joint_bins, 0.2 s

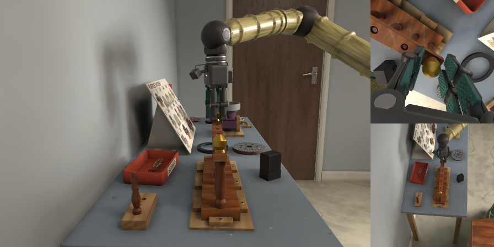R joints 137 40 50 102 123 79 32, 725 -220 175, 0 -1 -100, 24 -97 1, 36. Torso joints 440. Camera 759 612 321, 7 -98 -21, -100 -7 -3

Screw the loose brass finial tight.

120 133 140 128 121 134 52 82 128
